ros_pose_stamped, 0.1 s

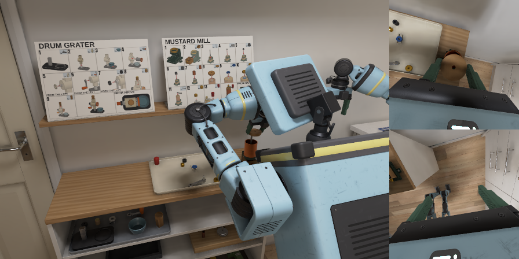R 437 -334 275, 0 0 -100, 0 -100 0, 110. L 496 20 209, 51 1 -86, 0 -100 -1, 58. Base. Camera -441 551 674, 89 -23 -40, -26 -97 -1
right_pose: {position: {x: 0.4371, y: -0.3343, z: 0.2754}, orientation: {x: 1.000, y: 0.000, z: 0.000, w: 0.000}}
right_gripper: {position: 0.1100}
left_pose: {position: {x: 0.4958, y: 0.0200, z: 0.2094}, orientation: {x: -0.965, y: -0.001, z: -0.262, w: 0.003}}
left_gripper: {position: 0.0584}
base: {forward: 0.0000, left: 0.0000, turn_left: 0.000}

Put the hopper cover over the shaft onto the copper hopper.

right_pose: {position: {x: 0.4373, y: -0.3343, z: 0.2752}, orientation: {x: 1.000, y: 0.000, z: 0.000, w: 0.000}}
left_pose: {position: {x: 0.5178, y: 0.0192, z: 0.2045}, orientation: {x: -0.966, y: -0.001, z: -0.260, w: 0.002}}
left_gripper: {position: 0.0526}
base: {forward: 0.0000, left: 0.0001, turn_left: 0.000}
